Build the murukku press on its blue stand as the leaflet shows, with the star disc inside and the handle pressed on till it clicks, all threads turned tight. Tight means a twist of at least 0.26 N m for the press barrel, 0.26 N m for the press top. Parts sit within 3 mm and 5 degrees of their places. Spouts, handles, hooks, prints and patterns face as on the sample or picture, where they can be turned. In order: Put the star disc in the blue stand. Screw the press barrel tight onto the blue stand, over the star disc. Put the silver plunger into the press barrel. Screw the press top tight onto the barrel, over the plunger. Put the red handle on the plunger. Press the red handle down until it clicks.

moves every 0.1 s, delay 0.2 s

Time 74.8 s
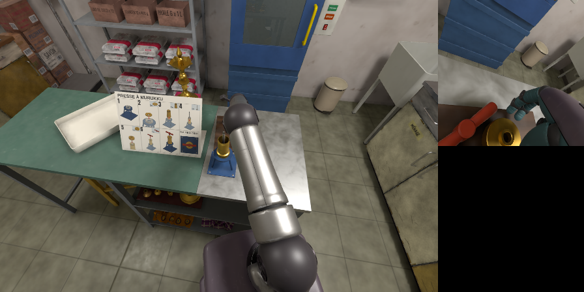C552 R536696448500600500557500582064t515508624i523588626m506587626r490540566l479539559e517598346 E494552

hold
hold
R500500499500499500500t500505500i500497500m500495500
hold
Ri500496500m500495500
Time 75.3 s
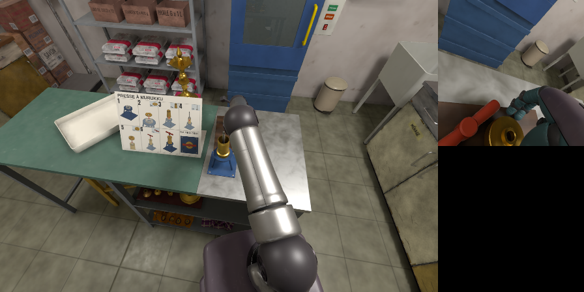C552 R536697448500600500557500582064t515507624i523587626m506587626r490540566l479539560e517600347 E494552

R501499499t500504500i500496500m500495500
Rt500499500i500496500m500495500
Ri500496500m500495500
Ri500495500m500500499
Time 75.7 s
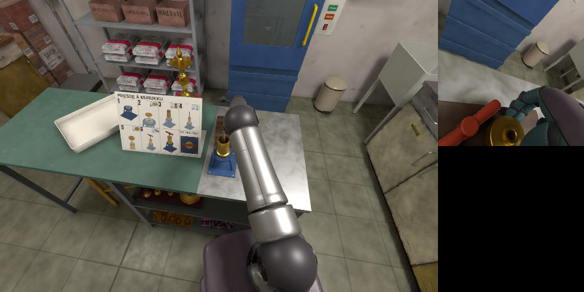C552 R536697448500600500556500583055t515511624i523582626m506581626r490540566l479539560e517600347 E494552

Ri500495500
Ri500495500
R500498499500499500500t500509499i500497499m500495499r500500499l500500499
R500492499500498500500t501519498i500493499m500490499r500500497l500500498
R501483499500496500500t502526496i499490498m500488498l500500497
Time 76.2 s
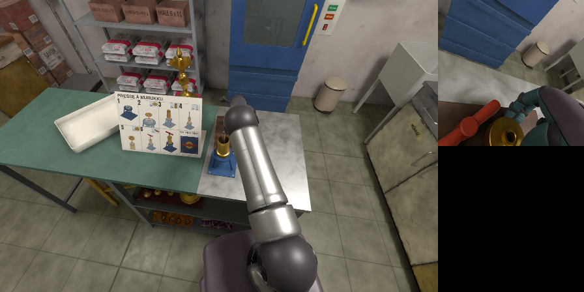C552 R536697448500600500556500583055t515509624i524578626m506581625r490540566l479539560e517600347 E494552

R501471498501492500500t502524497i499489498r500500497
R500460497501486500500t502525496i499487498m500487497r500500497l501500497
R499449493500476500500
R498439489500467500500r500500497l501501498
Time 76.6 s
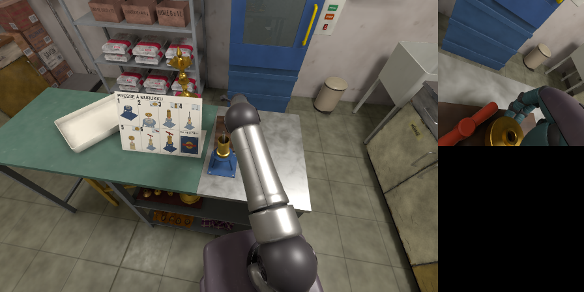C552 R536692447500600500551500586051t515512624i524578625m506578625r490540563l479539557e519593345 E494552

R495433483500458501500i498487498r500500497l500500498
R492430478500452501500
R488432473500448500500r499501497l500500498
R486434469501445500500
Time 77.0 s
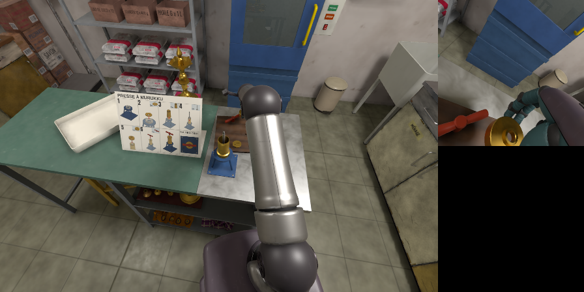C552 R535677445500600499524501597051t515512624i524577625m506578625r491540560l479539554e530579341 E494552

R484439464501443500500
R483444460501443501500r500501499l500501499e573502476
R482450456501443501500
R481456453500443502500
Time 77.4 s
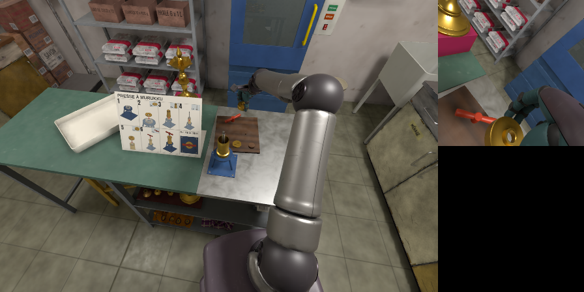C552 R530655434501600499459501591051t515512624i524577625m506578625r490541557l479540552e562567330 E494552

R480461450500443501500r500501499l500501499
R478465447499443501500
R476470442499443501500
R475475439498444501500
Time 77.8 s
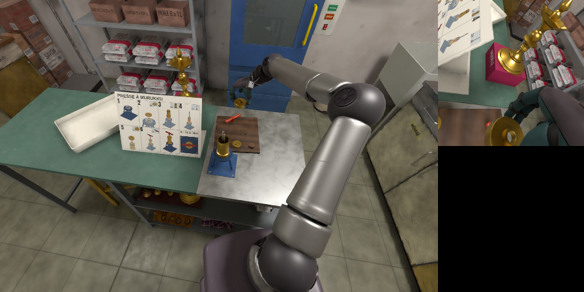C552 R524642422501600501417501556051t515512624i524577625m506578625r490542557l478541552e573569326 E494552

R473480435498445501500
R472484433498448501500
R472491433499454501500
R474497437499460500500
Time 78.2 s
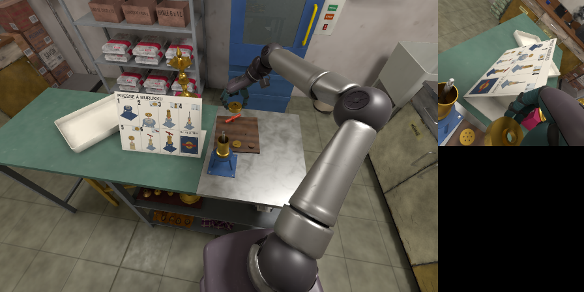C552 R515633401501600501401501490051t515512624i524577625m506578625r490542556l478541551e575570325 E494552

R480505449499470500500
R485510462498479500500e501504503
R492510477498488500500
R496506488
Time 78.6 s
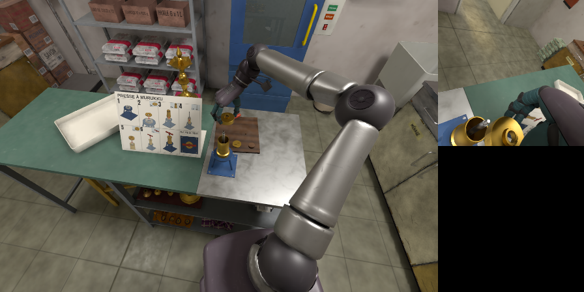C552 R507632382500600502414501450051t515512624i524577625m506578625r490542556l478541551e575569325 E494552

hold
hold
hold
hold
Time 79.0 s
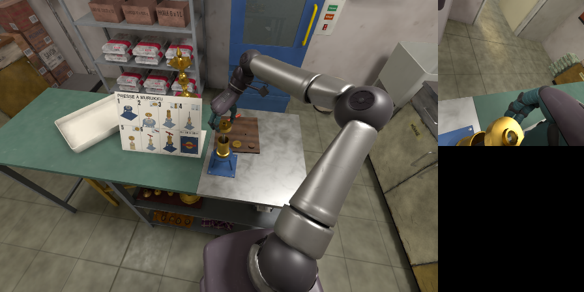C552 R505635378500600500418500443051t515512624i524577625m506578625r490542556l478541551e575570325 E494552

hold
R500503498501500501500
R500507497503500501500
R501512497503500502500
R501514497503500502500
